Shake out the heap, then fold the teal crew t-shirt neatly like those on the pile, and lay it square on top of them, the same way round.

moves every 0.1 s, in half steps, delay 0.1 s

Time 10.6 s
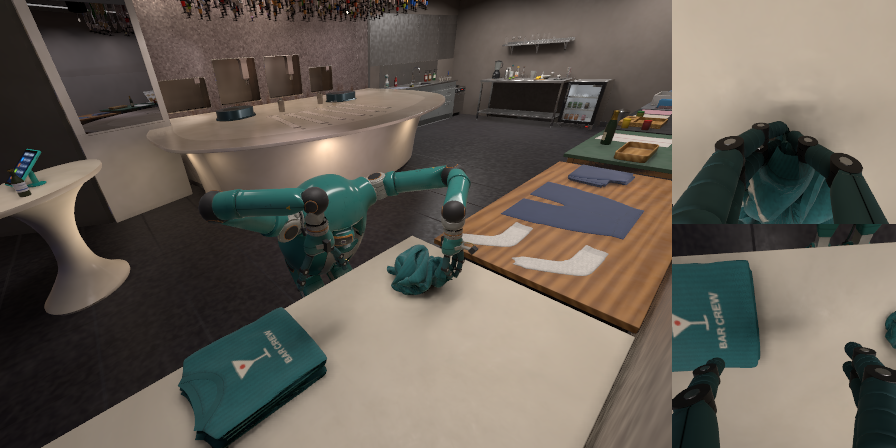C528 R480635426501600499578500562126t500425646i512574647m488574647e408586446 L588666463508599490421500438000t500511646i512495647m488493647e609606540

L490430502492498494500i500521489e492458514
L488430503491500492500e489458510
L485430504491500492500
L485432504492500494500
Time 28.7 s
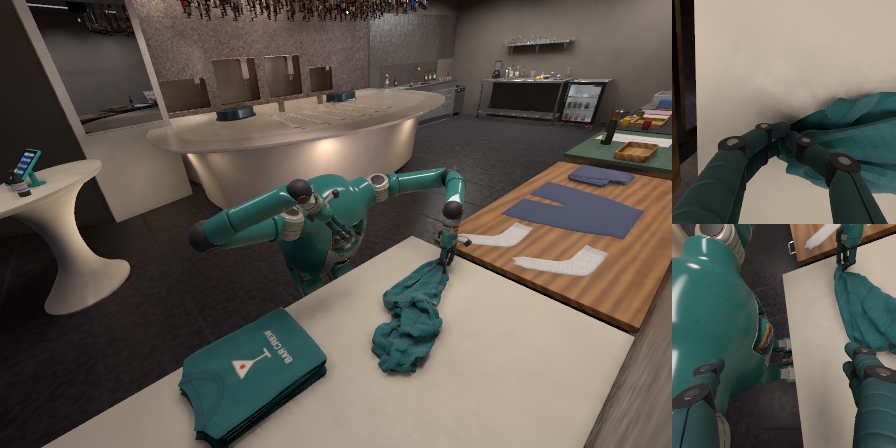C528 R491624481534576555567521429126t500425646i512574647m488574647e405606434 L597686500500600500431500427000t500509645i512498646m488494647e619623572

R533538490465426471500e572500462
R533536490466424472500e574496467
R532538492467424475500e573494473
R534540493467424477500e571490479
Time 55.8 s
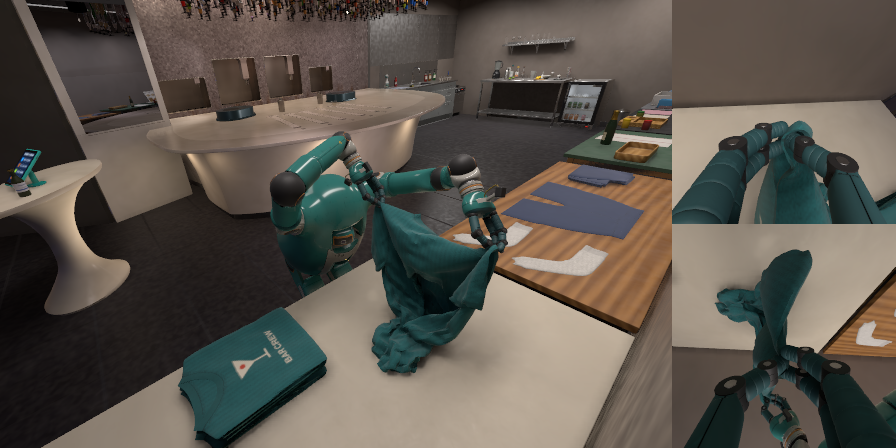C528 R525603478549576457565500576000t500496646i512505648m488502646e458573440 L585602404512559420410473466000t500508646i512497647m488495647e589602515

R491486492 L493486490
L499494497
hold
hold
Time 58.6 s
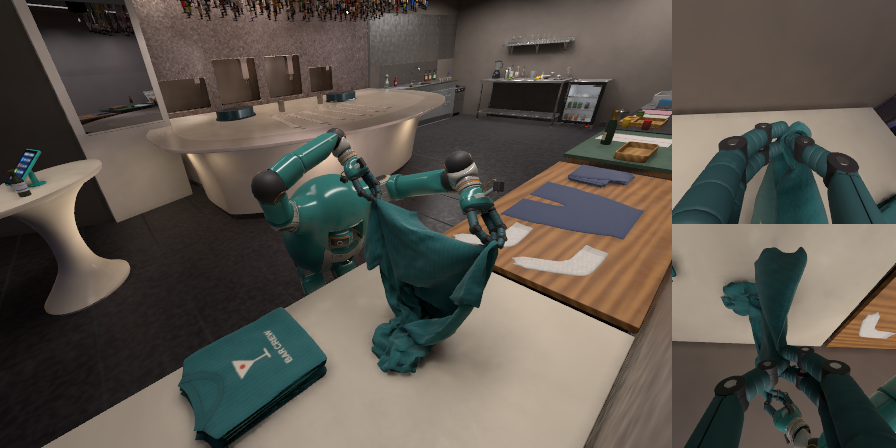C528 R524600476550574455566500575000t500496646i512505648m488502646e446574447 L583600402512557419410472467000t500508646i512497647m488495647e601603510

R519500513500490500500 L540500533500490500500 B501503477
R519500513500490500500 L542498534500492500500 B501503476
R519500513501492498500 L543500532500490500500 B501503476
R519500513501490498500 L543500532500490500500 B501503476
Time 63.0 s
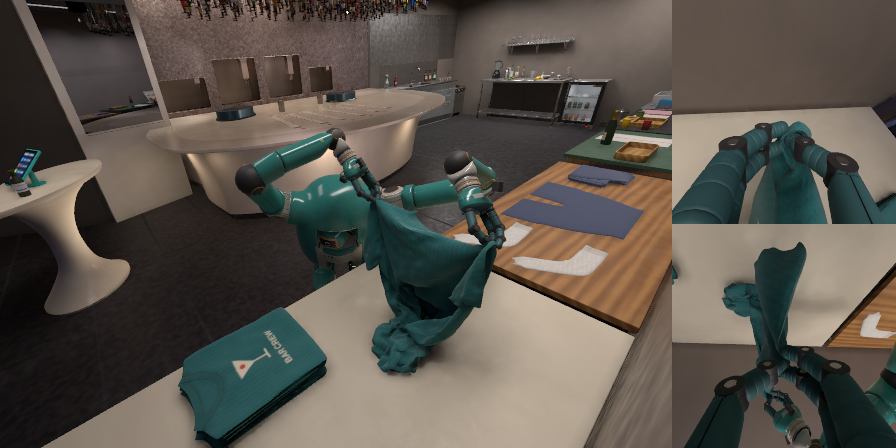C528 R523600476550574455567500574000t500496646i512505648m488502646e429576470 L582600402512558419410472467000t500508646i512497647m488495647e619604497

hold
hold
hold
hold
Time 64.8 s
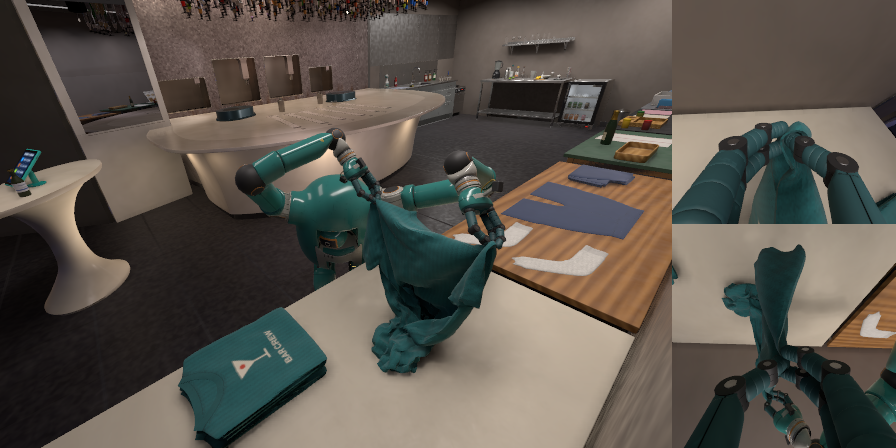C528 R523600476550574455567500574000t500496646i512505648m488502646e429576470 L582600402512558419410472467000t500508646i512497647m488495647e619604497

hold
hold
hold
hold
hold
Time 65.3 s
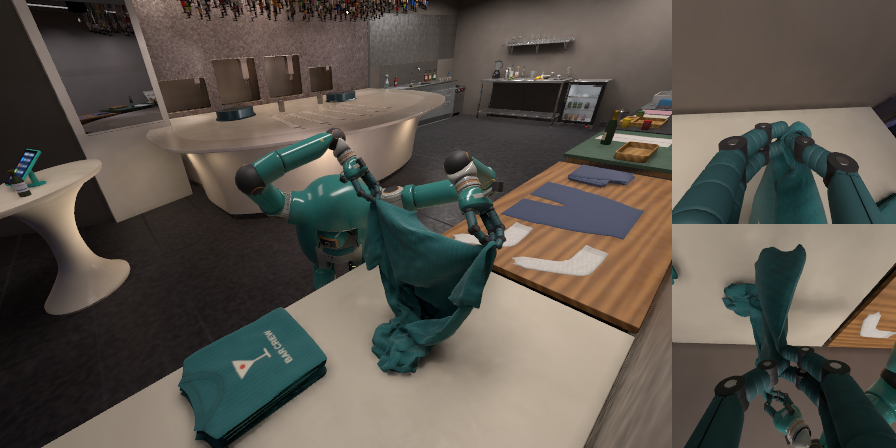C528 R523600476550574455567500574000t500496646i512505648m488502646e429576470 L582600402512558419410472467000t500508646i512497647m488495647e619604497

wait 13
R492486494495502498500 L492486492496500500500
R480470487487502494500 L482470486490502502500
R469454480479504493500 L471454476483504504500
R463442475475504491500 L466442472479504504500
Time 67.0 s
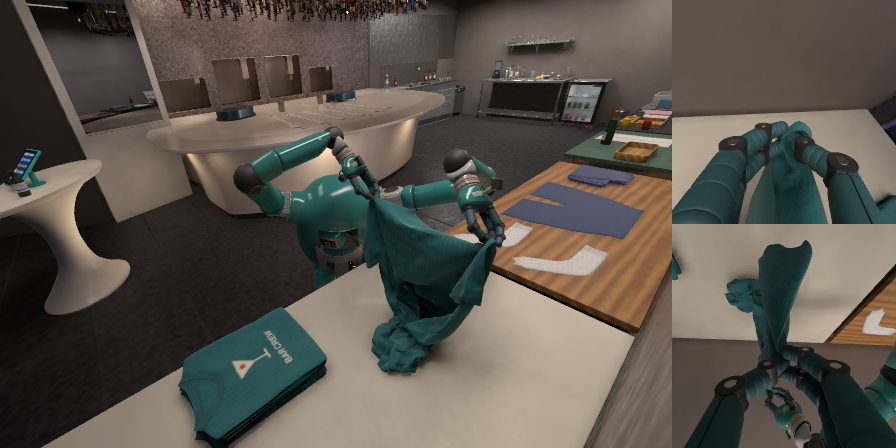C528 R520596474551570450568503573000t500496646i512505648m488502646e425574472 L580596399510554416410469470000t500508646i512497647m488495647e617603494

R463436475474504491500 L467438470479502504500
R463438475474506491500 L467438470479502504500i500523487
R465438476473506492500 L467438470478504506500
R465436476471506492500 L466436472476504505500
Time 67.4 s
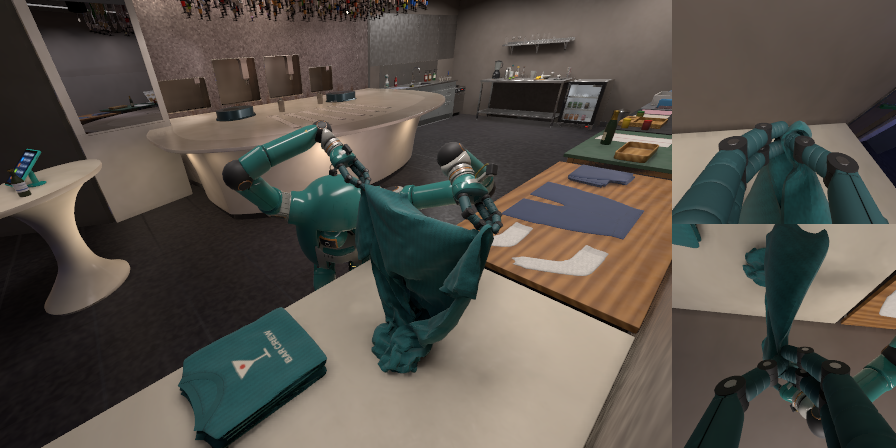C528 R512582468553555436571513569000t500496646i512505648m488502646e416572475 L572582393506540409410462477000t500508646i512497647m488495647e612602487

R465434476472504490500e473508501 L468436473477504503500
R465434476472504490500 L468434473479504504500
R467436475472506490500 L468434473478504506500
R468434477471506492500 L470434474478504506500e475486478
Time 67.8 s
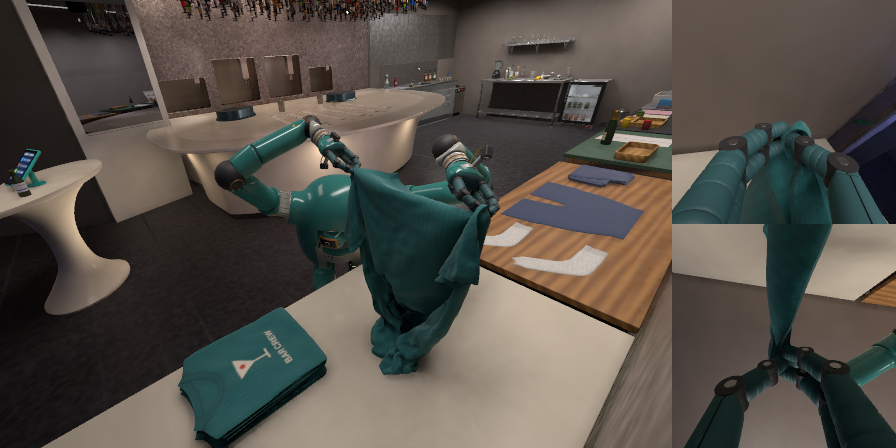C528 R504567462554537424575521563000t500496646i512505648m488502646e410573477 L565567387502525403411456486000t500508646i512497647m488495647e606600481

R471432481473510497500 L473432477477502503500e474484480
R471432481472514503500 L473434477477502503500e471488476
R472432479471516507500 L472434475479504504500e467488475
R472434479473516508500e510494502 L474434475479504504500e467486477
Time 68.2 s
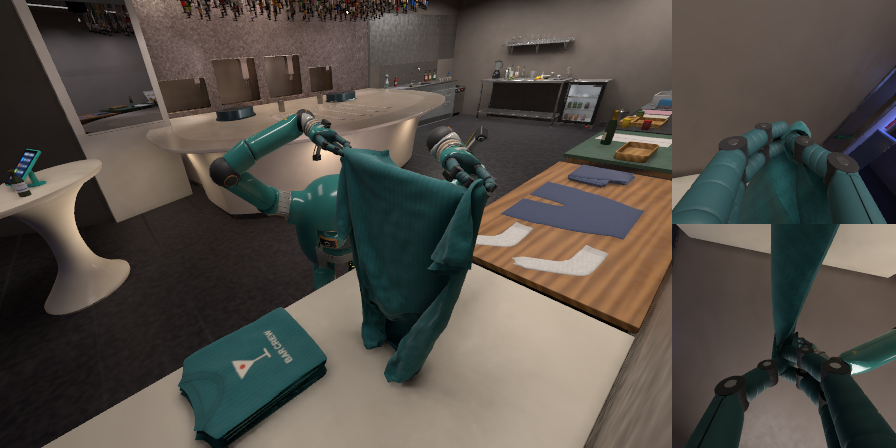C528 R498552457547520414579533551000t500496646i512504648m488502646e407570481 L559552381499509400412452496000t500508646i512497647m488495647e600596476

R474432480473514506500 L475432478479504504500e466484478
R477432479473516506500 L475434478479504504500
R475430482471516507500e504488511 L475430478479502504500
R476430485471516507500e512496499 L476430481479502504500
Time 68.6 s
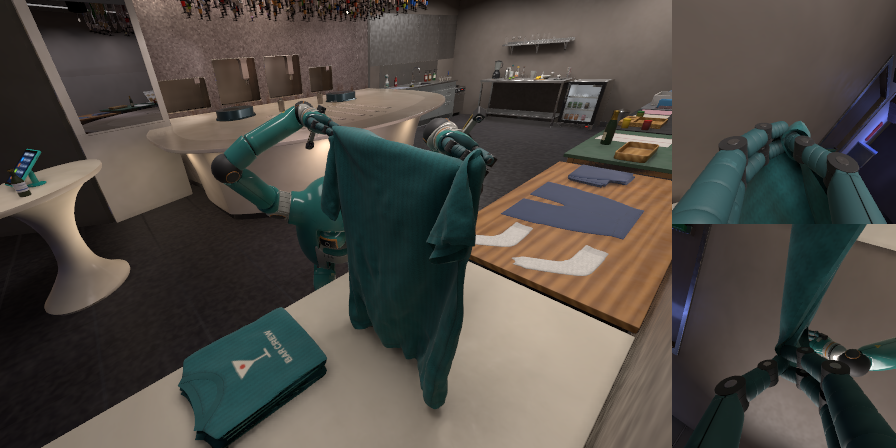C528 R492537453536504407582546534000t500496646i512504648m488502646e409568482 L553537376496494400414449506000t500508646i512497647m488495647e592593471

R478432481472516505500e511496500 L476430481479504504500
R479434482473514506500e512496499 L478434480479504504500
R483444488478512506500e512500492 L483444484483502504500
R488462493485508504500e509502495 L489462491488500501500
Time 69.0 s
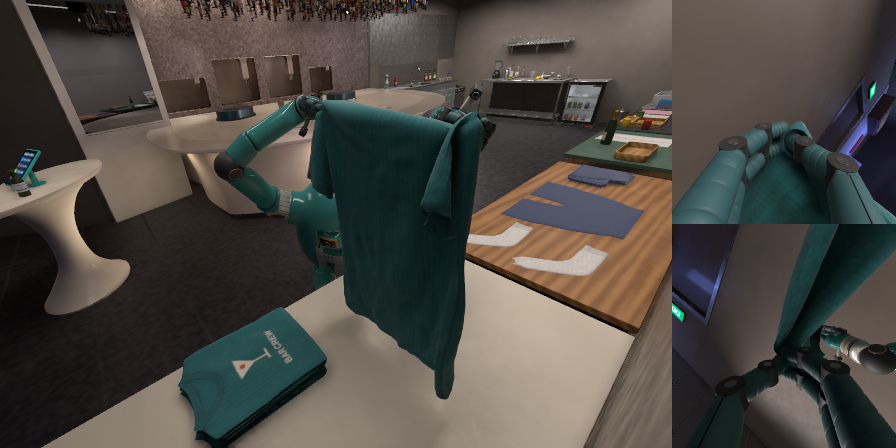C528 R487521449525487404582555514000t500496645i512504648m488502646e412567481 L548522372494479402416449516000t500508646i512497647m488495647e583588468

R495482496 L495482496493500501500
R498494499496502500500
hold
hold
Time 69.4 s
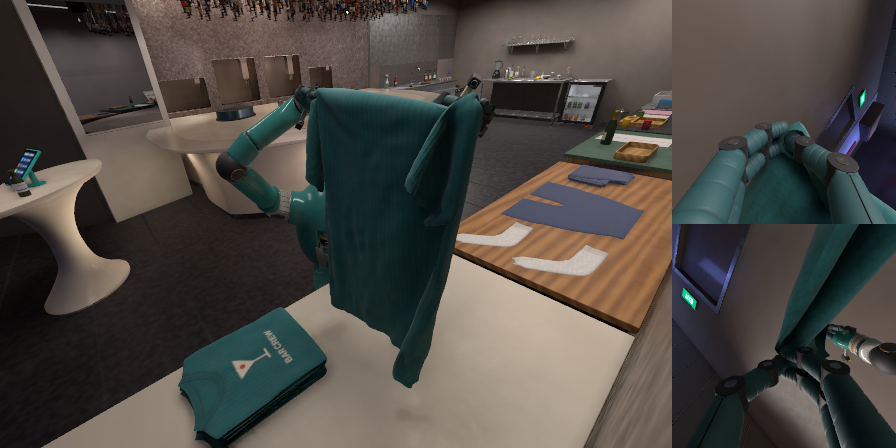C528 R486518448523482404582557509000t500496645i512505648m488503646e413567481 L547518372494476403416448518000t500508646i512497647m488495647e581588468

hold
hold
hold
hold
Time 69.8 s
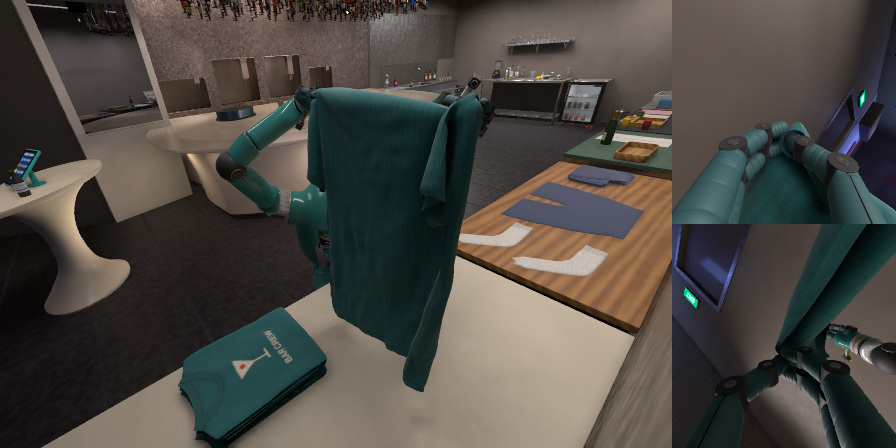C528 R485518448522482404582556509000t500496645i512505648m488503646e413568481 L547518372494475403416448518000t500508646i512497647m488495647e581588468

hold
hold
hold
hold
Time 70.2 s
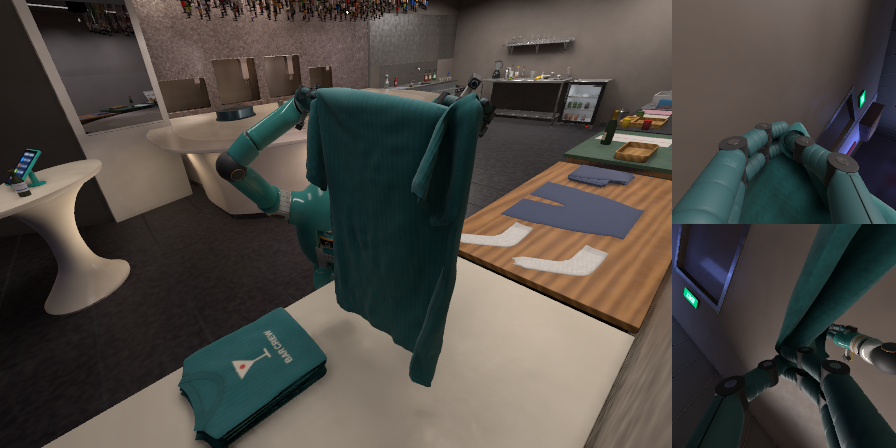C528 R485518448523482404582556509000t500496645i512505648m488503646e413568481 L547518372494475403416448518000t500508646i512497647m488495647e581588468

hold
hold
hold
hold
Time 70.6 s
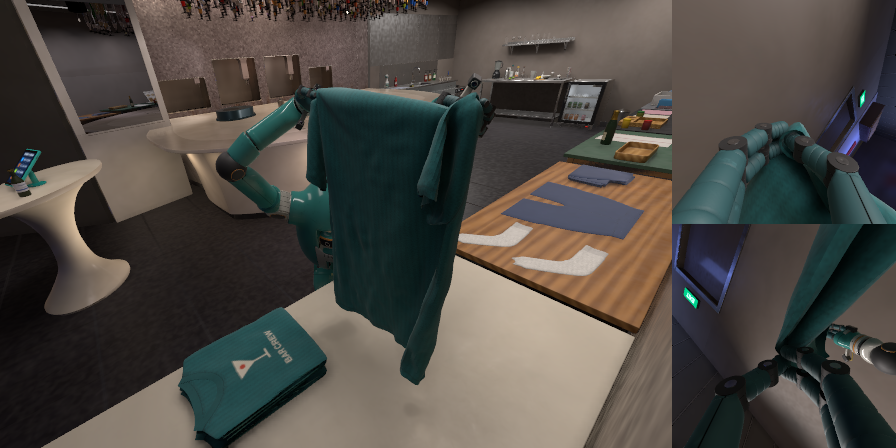C528 R485518448523482404582556509000t500496645i512505648m488503646e413568481 L547518372494475403416448518000t500508646i512497647m488495647e581588468

hold
hold
hold
hold
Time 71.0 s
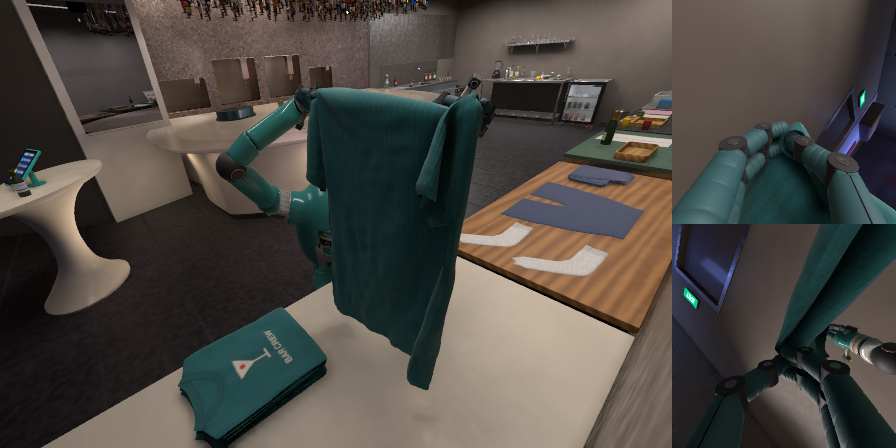C528 R485518448523482404582556509000t500496645i512505648m488503646e413568481 L547518372494475403416448518000t500508646i512497647m488495647e581588468

hold
hold
hold
hold
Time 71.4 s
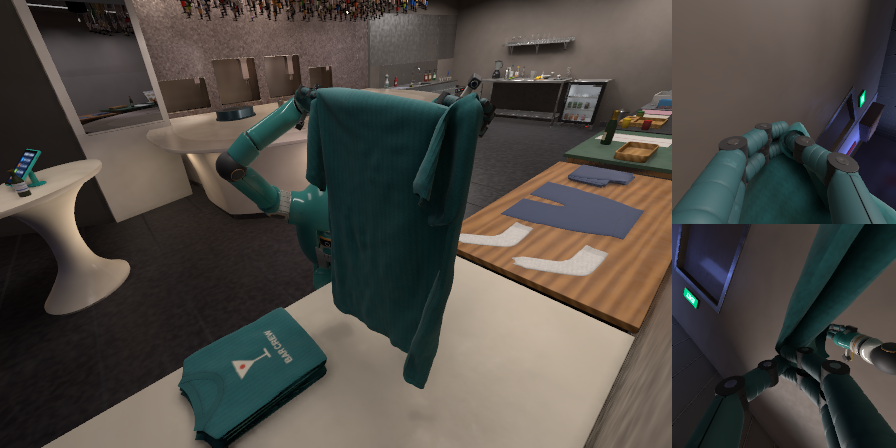C528 R485518448523482404582556509000t500496645i512505648m488503646e413568481 L547518372494475403416448518000t500508646i512497647m488495647e581588468

hold
hold
hold
hold
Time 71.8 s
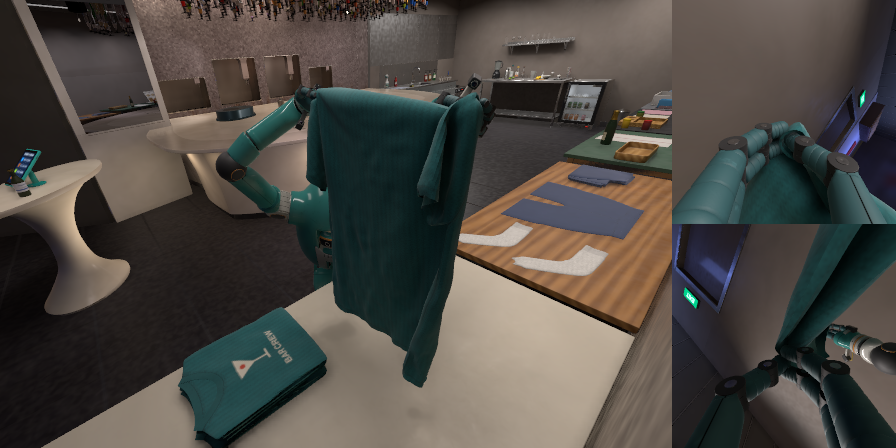C528 R485518448523482404582556509000t500496645i512505648m488503646e413568481 L547518372494475403416448518000t500508646i512497647m488495647e581588468

hold
hold
hold
hold
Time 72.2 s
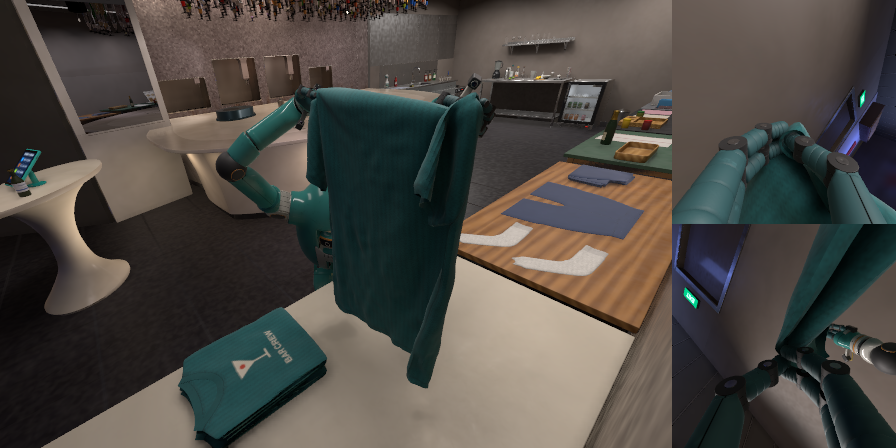C528 R485518448523482404582556509000t500496645i512505648m488503646e413568481 L547518372494475403416448518000t500508646i512497647m488495647e581588468

hold
hold
hold
hold
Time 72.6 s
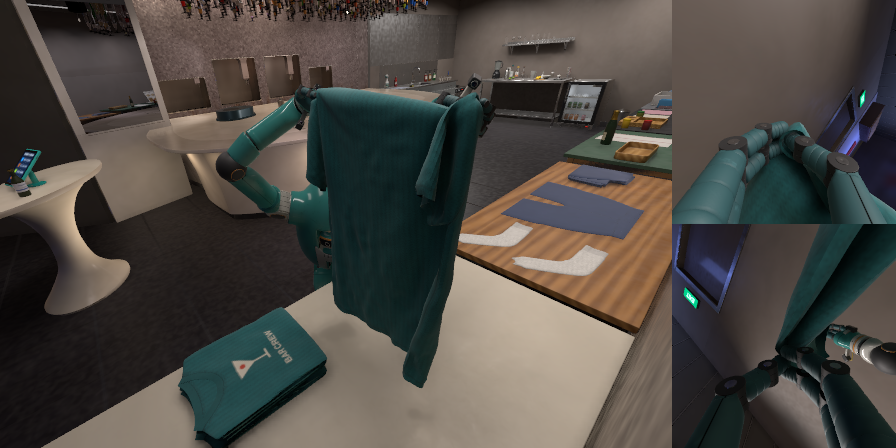C528 R485518448523482404582556509000t500496645i512505648m488503646e413568481 L547518372494475403416448518000t500508646i512497647m488495647e581588468

hold
hold
hold
hold
hold
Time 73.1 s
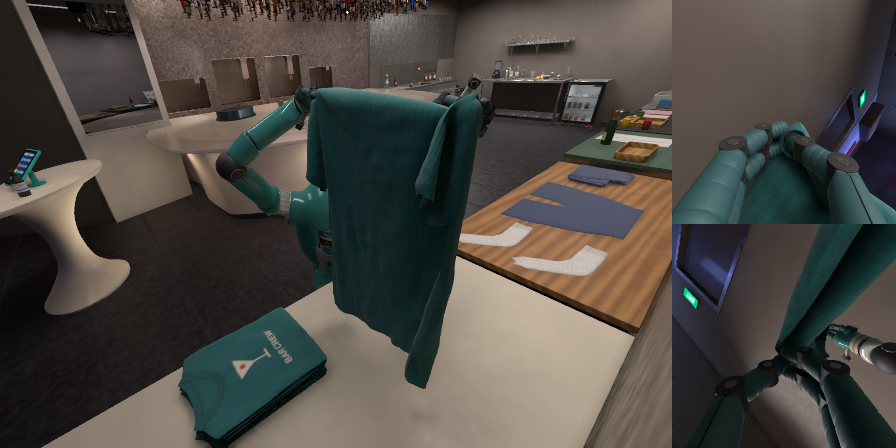C528 R485518448523482404582556509000t500496645i512505648m488503646e413568481 L547518372494475403416448518000t500508646i512497647m488495647e581588468

hold
hold
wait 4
R524488519 L524488519
R537484530 L537484530
